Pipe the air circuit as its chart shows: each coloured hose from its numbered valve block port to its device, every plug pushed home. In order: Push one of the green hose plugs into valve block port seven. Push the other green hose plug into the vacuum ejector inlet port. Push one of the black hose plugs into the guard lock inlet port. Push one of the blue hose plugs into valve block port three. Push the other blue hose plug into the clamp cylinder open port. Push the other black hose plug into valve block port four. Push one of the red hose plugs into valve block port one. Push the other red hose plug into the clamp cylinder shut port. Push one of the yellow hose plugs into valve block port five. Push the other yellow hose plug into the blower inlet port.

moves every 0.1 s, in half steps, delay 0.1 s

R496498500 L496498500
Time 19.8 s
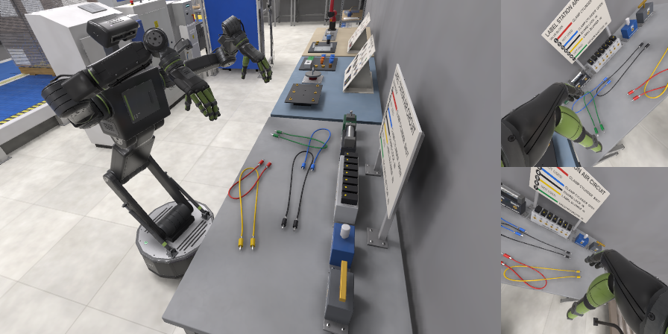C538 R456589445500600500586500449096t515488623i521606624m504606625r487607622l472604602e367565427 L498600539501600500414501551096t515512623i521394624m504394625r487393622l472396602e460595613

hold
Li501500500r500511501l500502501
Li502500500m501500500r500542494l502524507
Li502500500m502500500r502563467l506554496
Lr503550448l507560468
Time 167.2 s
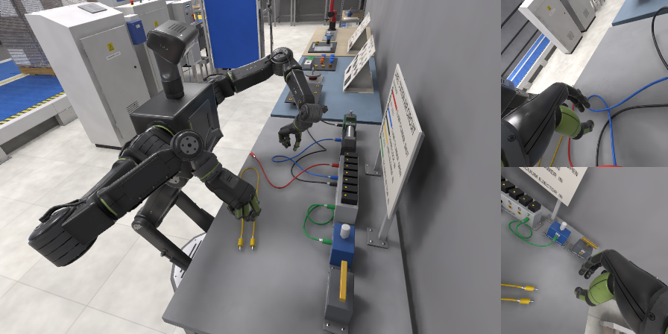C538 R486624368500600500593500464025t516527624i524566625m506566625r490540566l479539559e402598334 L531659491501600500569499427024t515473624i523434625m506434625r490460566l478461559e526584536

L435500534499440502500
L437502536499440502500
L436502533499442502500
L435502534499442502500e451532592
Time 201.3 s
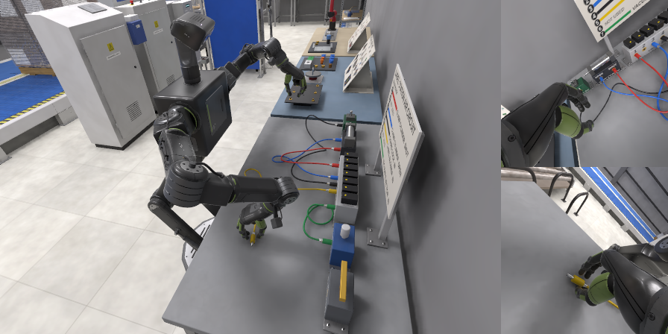C538 R489681394499600500401499514025t515527624i524566626m506567625r490540566l478539559e456598367 L542623545500600500403500523024t514473624i524433625m506433626r490460566l479460559e492597620

hold
hold
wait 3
R497500501500496500500t500505500i500494500m500495500
R494500501500494500500
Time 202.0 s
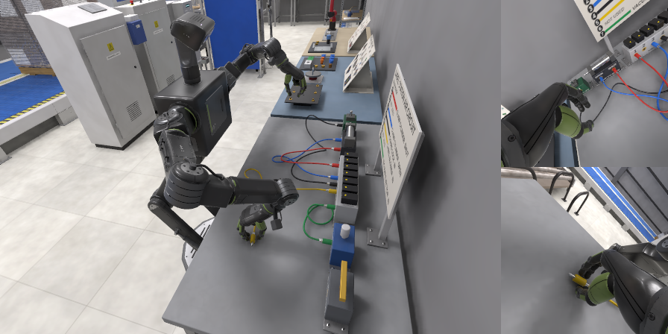C538 R489682394500600500401500514024t515528624i524566626m506567625r490540566l478539559e456599367 L542623545500600500403500523024t514473624i524433625m506433626r490460566l479460559e492597620

Ri500494500m500495500
R497500501500498500500t500505500i500494500m500495500
Rt500505500i500494500m500495500
Rt500500499i499499500m500495500
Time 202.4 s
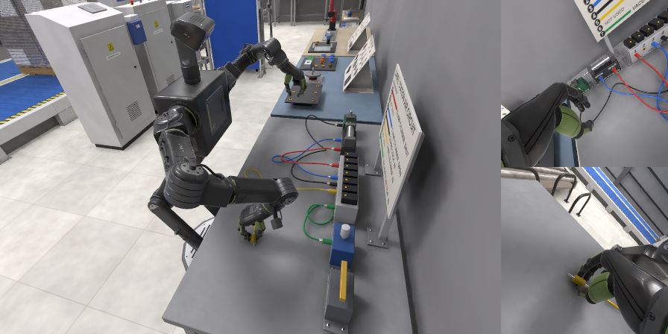C538 R489682394500600500401500511014t515531625i524560626m506561626r490540566l478539559e456598367 L542623545500600500403500523024t514473624i524434625m506433626r490460566l479460559e492597620

Rt500506498i499496498m500498499
Rt501516495i498492497m500495497r500500498l501501498
Rt502524492i498488496m500492495r500500497
Rt503525491i498488496m499490495r500500497l501501497
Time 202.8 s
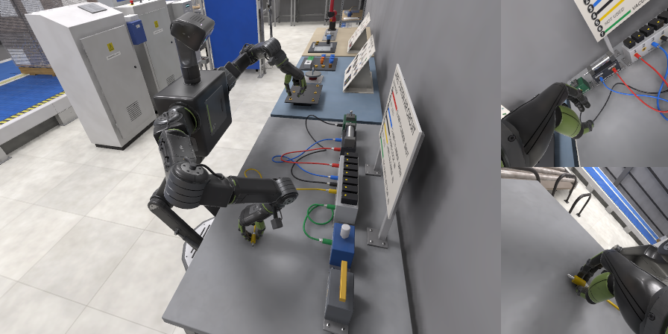C538 R489682394500600500401500511012t515532624i524558626m506559625r490540565l478539559e456599368 L542623545500600500403500523024t514473624i524433625m506433626r490460566l479460559e492597620

R497494501r500500497
R498484499500502500500i497488495m499489495r500500497l500500498
R499460497500504500500t503516495i497490496m500493497r500500497l500500498
R499440497500504500500r500500497l500500498
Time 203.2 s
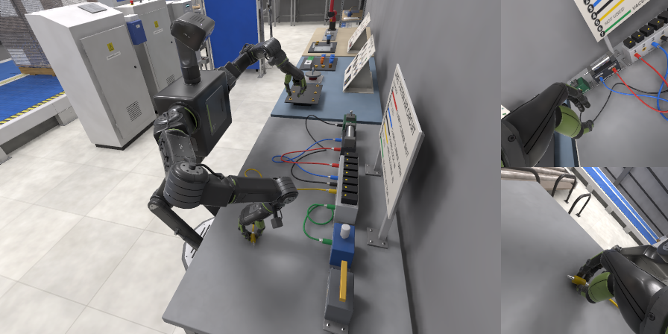C538 R489680394500600500401500512009t514534624i524558626m506558625r490540561l479540555e455597367 L542623545500600500403500523024t514473624i524433625m506433626r490460566l479460559e492597620

R502428494500500500500l500501498
R506426487500490500500t503518494r500501497l500501498
R514446471500476500500t503520493i498489496m500491496l500501498
R521470456500462500500t503522492i498488496e508482505
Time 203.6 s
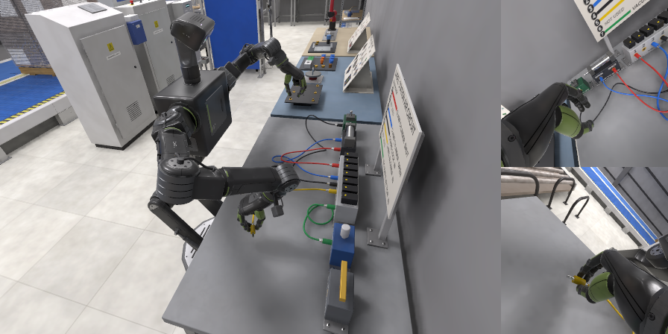C538 R490667392500600500400500510010t514533624i524558626m506558625r490540558l479541553e452593367 L542623545500600500403500523024t514473624i524433625m506433626r490460566l479460559e492597620

R528492445500452500500t504523491i497487495m500490495r499501499l500501499e515486507
R533502438500446500500
R532508435500444500500r500501499
R530508434500444500500
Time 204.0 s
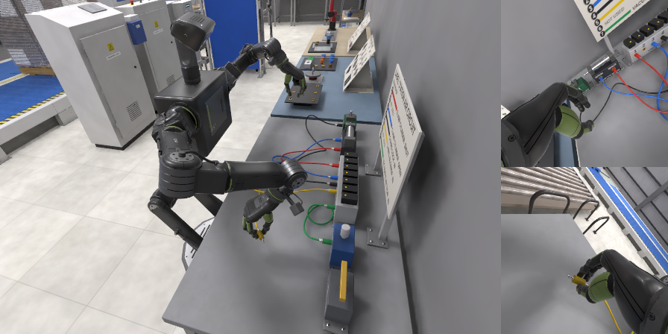C538 R496664381500600501403500476009t515534624i524558626m506558625r490542557l478542551e454591368 L542623545500600500403500523024t514473624i524433625m506433626r490460566l479460559e492598620

R530508434498442499500
R529510436498442499500
R530510434498442499500
R532510435498444499500e494496498
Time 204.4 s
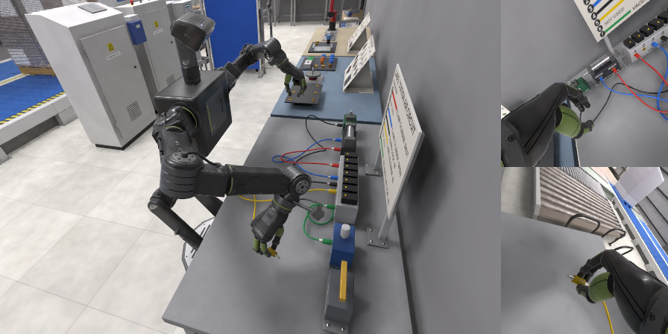C538 R503666366500600501422500438009t515534624i524558626m506558625r490542556l478542551e454591368 L542623545500600500403500523024t514473624i524433625m506433626r490460566l479460559e492598620

R534508436498444499500e486500496
R534508436498446499500e479516492
R539512442499454497500
R546516451499466497500
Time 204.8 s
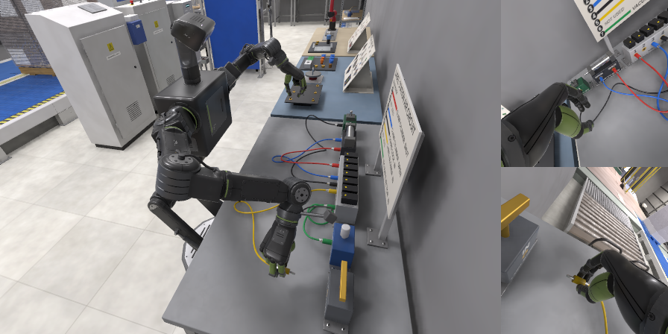C538 R511668353499600501454500411009t515534624i524558626m506558625r490542556l478542551e452592367 L542623545500600500403500523024t514473624i524433625m506433626r490460566l479460559e492598620

R551516464498480499500
R551514476498490499500
R539510487
R523504493
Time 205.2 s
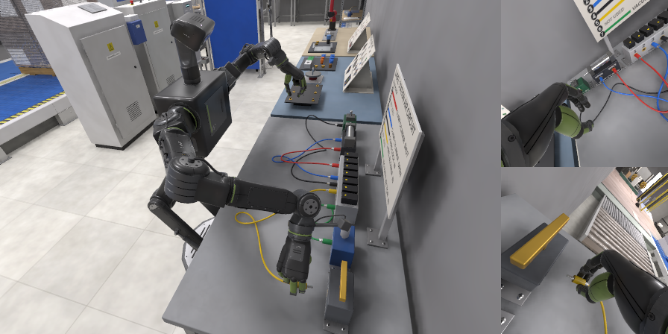C538 R523672344499600500470500405009t515534624i524558626m506558625r490542556l478542551e460595369 L542623545500600500403500523024t514473624i524433625m506433626r490460566l479460559e492598620

R508500498499500497500
Rt502515495i498490496m499493497r499501499
hold
hold
